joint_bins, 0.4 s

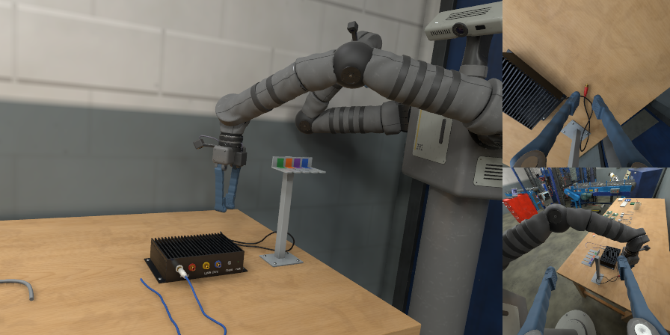R joints 74 31 -15 144 -131 122 -1, 348 -62 471, 45 74 -50, 85 -52 1, 124. L joints 108 -8 -142 55 -58 73 -11, 638 -14 104, 1 0 -100, -52 -85 0, 27. Camera 650 1043 384, -7 -98 -16, -99 5 9

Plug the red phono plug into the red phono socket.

128 128 128 128 128 128 128 255 110 140 146 140 95 107 155 43
